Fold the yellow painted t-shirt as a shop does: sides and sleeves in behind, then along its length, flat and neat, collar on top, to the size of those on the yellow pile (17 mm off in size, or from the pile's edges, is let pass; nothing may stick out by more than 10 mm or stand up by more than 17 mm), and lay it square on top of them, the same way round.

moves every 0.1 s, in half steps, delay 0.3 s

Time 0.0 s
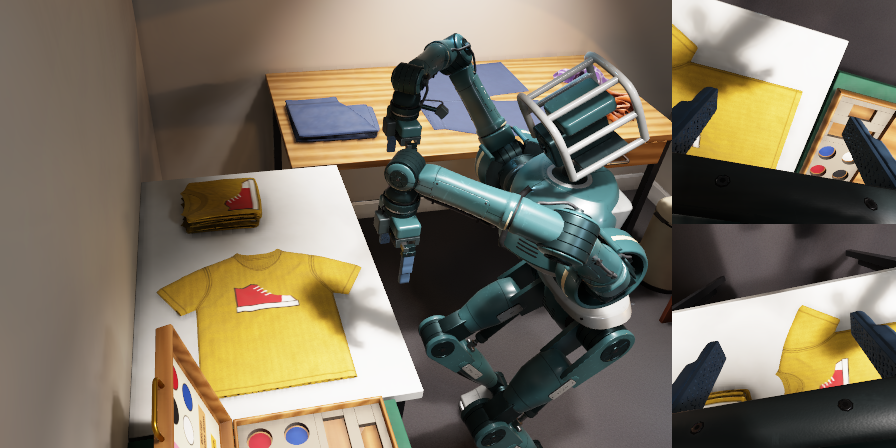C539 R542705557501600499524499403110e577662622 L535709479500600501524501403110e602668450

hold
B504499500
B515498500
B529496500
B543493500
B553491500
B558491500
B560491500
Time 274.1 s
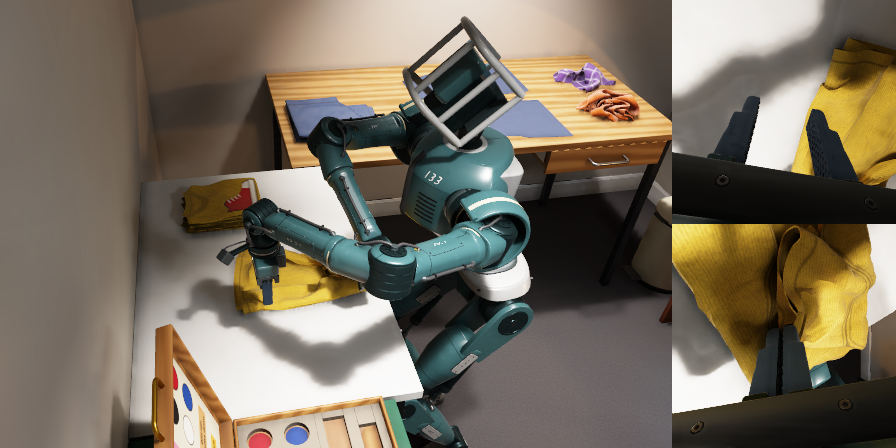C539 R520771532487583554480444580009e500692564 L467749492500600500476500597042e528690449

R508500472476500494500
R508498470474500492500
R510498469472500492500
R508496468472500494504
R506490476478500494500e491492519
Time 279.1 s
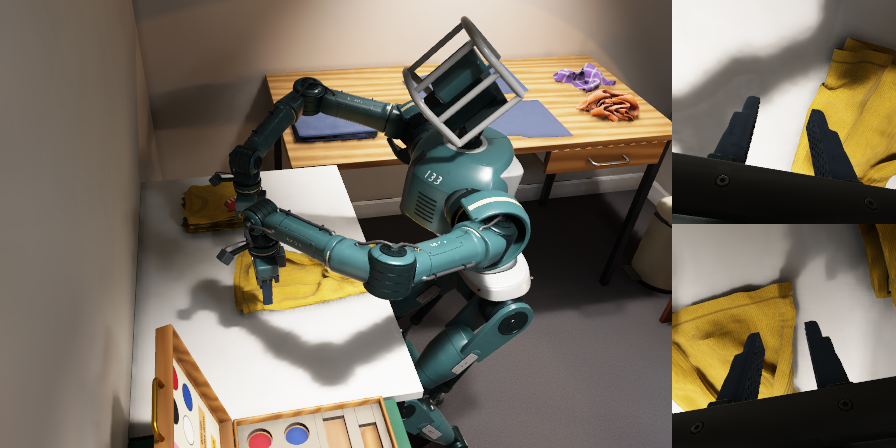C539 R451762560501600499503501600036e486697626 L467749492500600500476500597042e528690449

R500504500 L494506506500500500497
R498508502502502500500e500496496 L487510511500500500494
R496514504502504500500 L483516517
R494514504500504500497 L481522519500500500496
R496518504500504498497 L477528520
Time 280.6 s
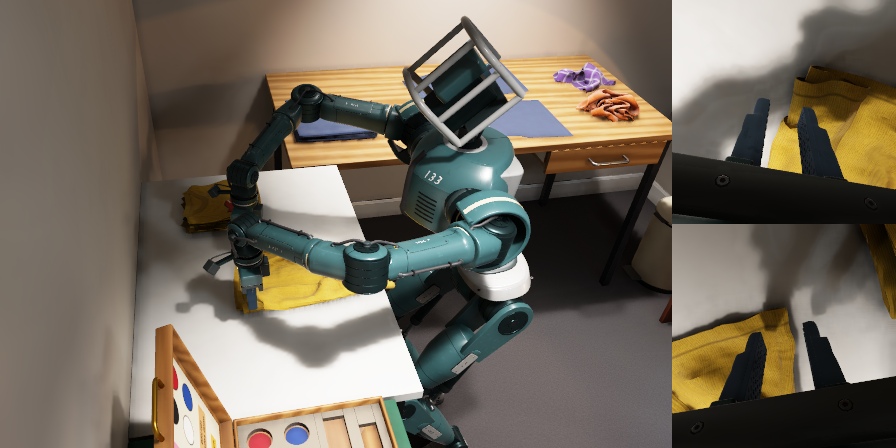C539 R449774561500600500511500599033e485702625 L457767502500600500475500597026e518701461

R500510500500502500495 L500522500
R500506502 L500512502
R500502502500500500491 L500504502500500500495
L500500502
R500500502500500500495 L500502502500500500496
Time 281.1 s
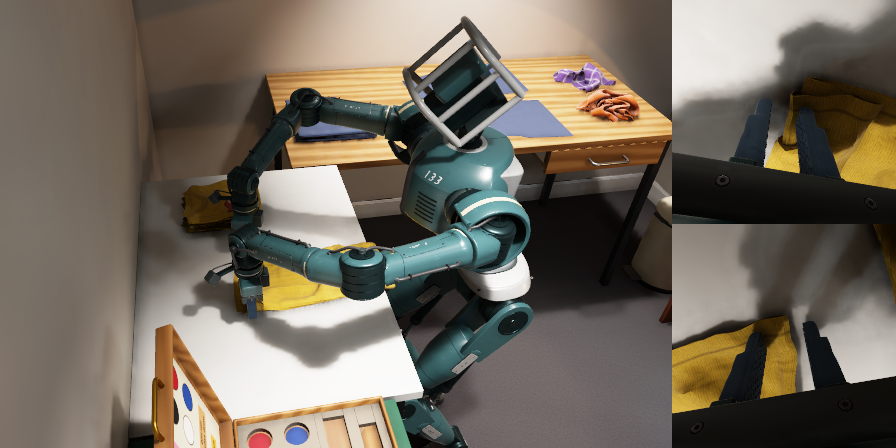C539 R449778561500600500512500599029e485704625 L457775502500600500475500597023e517704462

hold
R500500502500500500495 L500500504500500500496
L498500504
R500500502500500500495
L500500502
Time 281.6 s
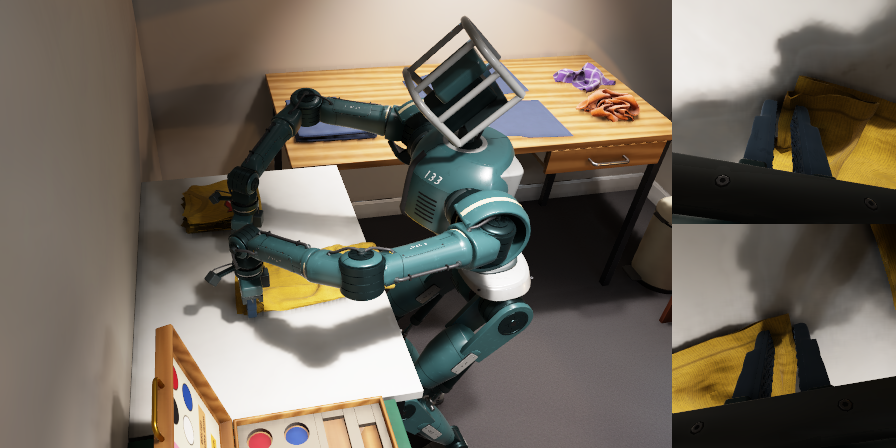C539 R449778562500600500512500599015e485704625 L457775503500600500475500597011e517704462

R500500502500500500497 L500500504500500500490
hold
R500500502500500500504 L498502502
R500500502500500500495 L500502502
hold
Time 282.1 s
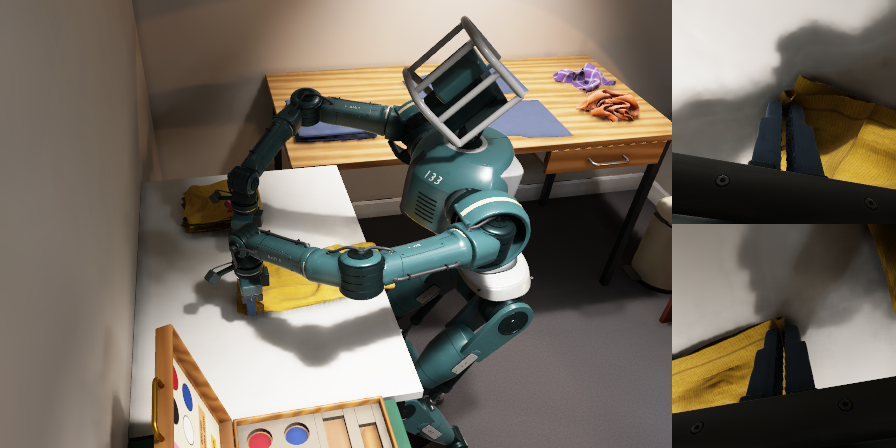C539 R449778562500600500512500599003e485704625 L456775504500600500475500597002e516705463

L500500500
hold
hold
hold
hold
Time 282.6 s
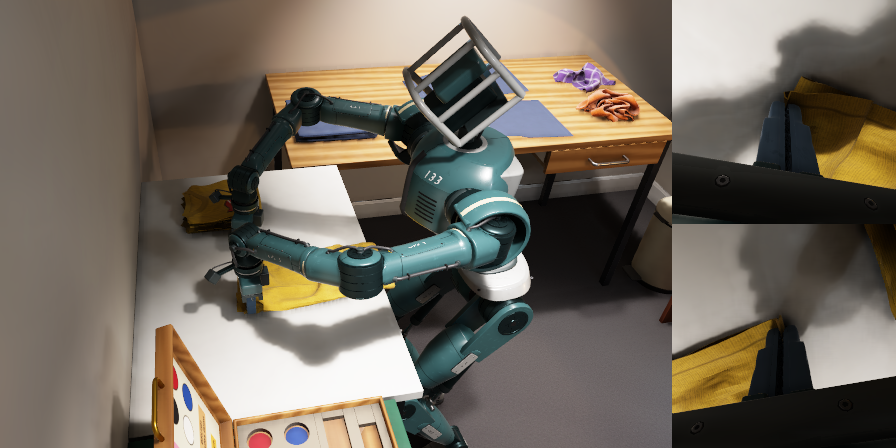C539 R449778562500600500512500599002e485704626 L456775504500600500475500597002e516705463

hold
R498498500 L496500498
R496496498500498500500 L494498498500502498500
R494494498500496500500 L492496495
R494492496500494500500 L488496495
R492488495500494500500 L486498493
R490488493500494500500 L486500493e495498510
R490488493500492500500 L487500491e497494508
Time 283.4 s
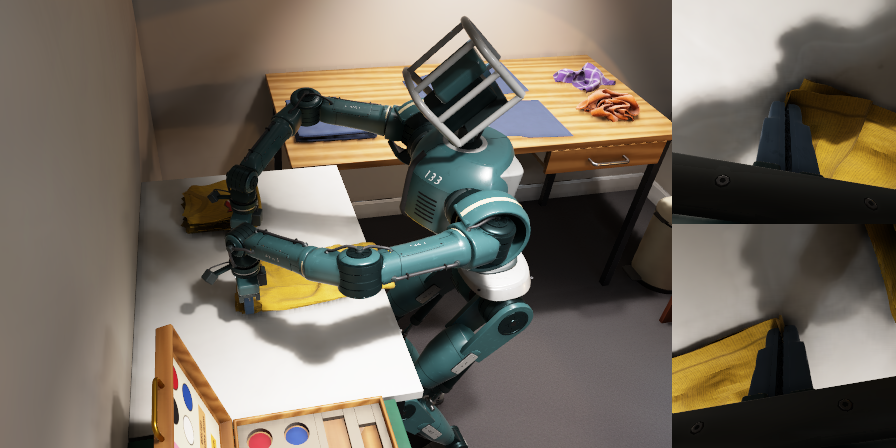C539 R448776562500600500509500600002e485704625 L454774503501600500476500597002e516705464

R491486491500492500500 L486498493
R491482489502490500500 L490500495
R493482487506488502500 L492500495500500500519
R493482487508488503500e498484474 L497496490
R493482485508488503500e498480470 L503492486500498500521
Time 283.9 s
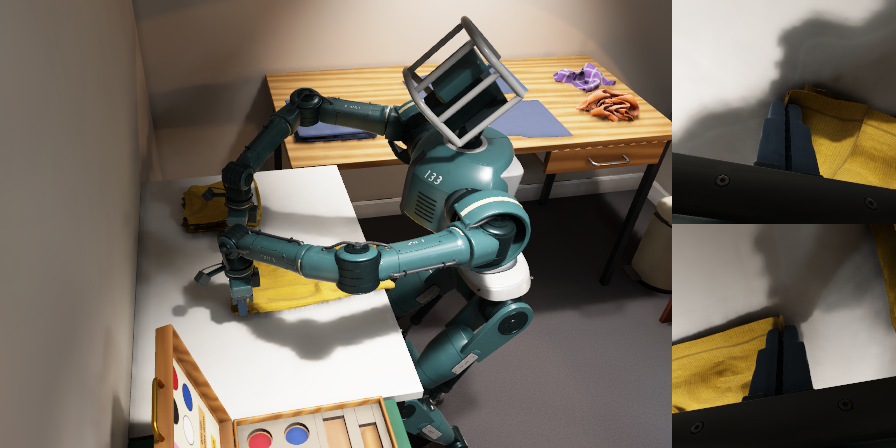C539 R445773560500600500502499600002e485703622 L451774502501600500476500597002e515705466

R493482483508490501500e498486468 L505484486500494500500
R495482480510490501500 L505478488500492500506
R496482478510490503500 L505476488500490500500
R496484476512490503500 L505476486500488500500
R498486474512490503500 L507474484500488500500
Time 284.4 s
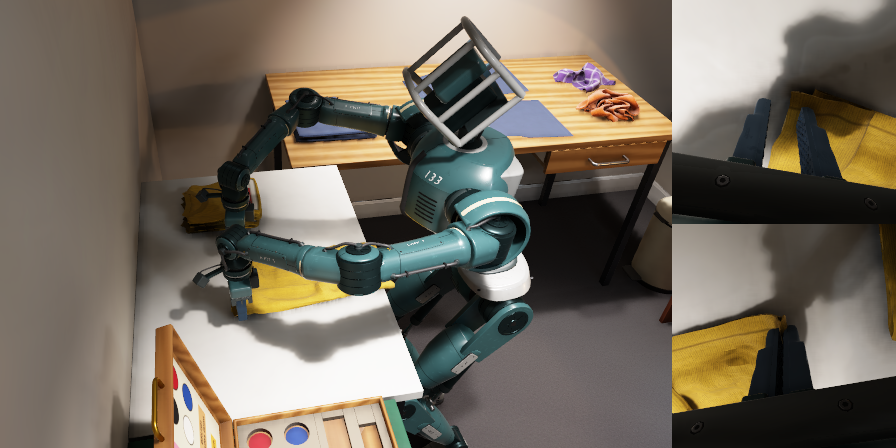C539 R444768555499600508492492599002e484699614 L451771499501600500473500596028e516703464

R500488472512492503500 L507472482500486500503
R502492472514492503500 L507472482500484500500
R502498472514494501500 L507474484500484500500
R502502470514494501500 L507474482500482500500
R502506472514496503500 L507476482500480500504
